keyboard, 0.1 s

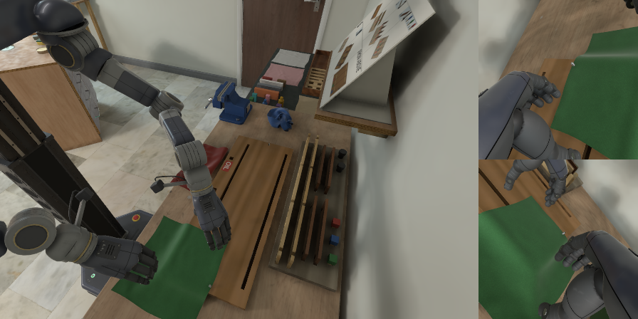R -247 599 201, 0 100 0, 100 0 -2, 63, tips 15 8 124, 21 86 125, 4 86 125, -13 86 122, -28 88 109. L -81 641 305, 0 100 0, -45 -1 89, 79, tips 15 0 124, 21 -93 126, 4 -94 126, -13 -94 122, -28 -95 107. Base. Camera 720, 1 74 68, 100 -1 0

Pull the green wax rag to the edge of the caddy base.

R> d2 r1 s4 L> d1 f2 s7 e1 z2
